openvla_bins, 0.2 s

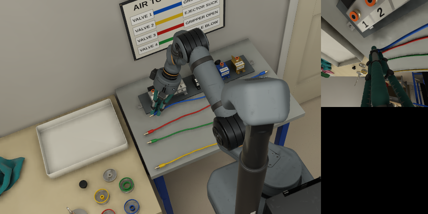R -20 17 1646, -28 71 65, 84 -15 53, 15. Base. Camera 1403, -13 -57 -81

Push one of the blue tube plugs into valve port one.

126 120 121 139 137 101 12 128 128 128
